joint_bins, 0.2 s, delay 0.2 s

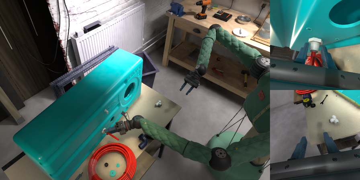R joints 92 77 -103 141 -142 32 50, 617 -218 118, 66 56 -50, 65 -76 0, 46. L joints 85 17 -97 59 8 -51 15, 1191 85 106, 96 16 -22, -18 -24 -95, 35. Torso joints 531. Camera 1086 730 1209, -7 -67 -74, -100 8 2

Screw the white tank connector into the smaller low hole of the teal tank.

128 128 128 128 128 128 128 106 125 128 150 115 198 131 98 80 128
